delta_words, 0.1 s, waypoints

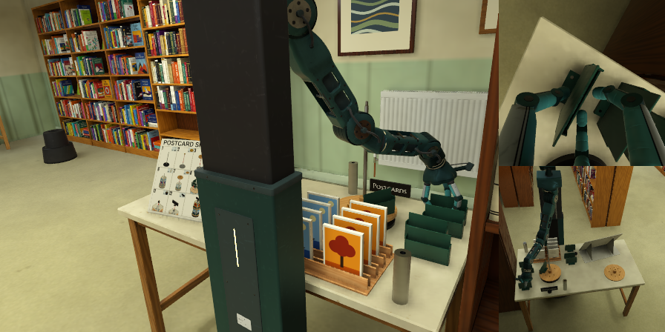R 593 563 1076, 20 97 -16, -64 0 -77, 41, tips 0 -30 152, 24 14 152, -25 14 152. Base. Camera 1333, -3 32 95, 100 8 0

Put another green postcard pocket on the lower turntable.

R down 3 tipaway 0 close 4t500502500i497498499m503498499 B500500500
